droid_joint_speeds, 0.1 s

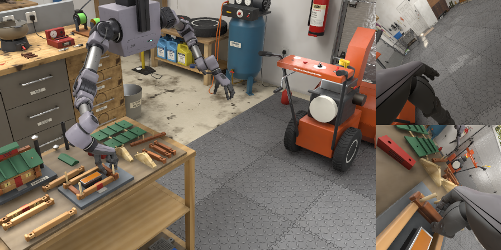R joints 36 44 48 71 -95 -123, 494 -576 798, 30 -6 -95, -2 100 -7, 20, tips 15 29 124, 22 64 126, 5 63 125, -12 43 56, -28 40 50. L joints -48 57 117 8 -30 50, 303 443 739, 0 0 -100, -100 0 0, 96, tips 15 12 123, 26 -105 124, 5 -106 125, -16 -106 122, -40 -102 103. Torso joints 404. Base. Camera 1642 -1294 1755, -60 63 -49, 73 68 -1

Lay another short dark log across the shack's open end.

[0.00, 0.00, 0.00, 0.00, 0.00, 0.00, 0.75, 0.000, 0.000, 0.000, 0.000, 0.000, 0.000, 0.000, 0.000, 0.000, -0.001, -0.006, 0.023, -0.003, 0.003, 0.015, 0.00, 0.00, 0.00, 0.00, 0.00, -0.01, 0.00, 0.000, 0.000, 0.000, 0.000, 0.000, 0.000, 0.000, 0.000, 0.000, 0.000, 0.000, 0.000, 0.000, 0.000, 0.000, 0.000, 0.000, 0.000, 0.00]
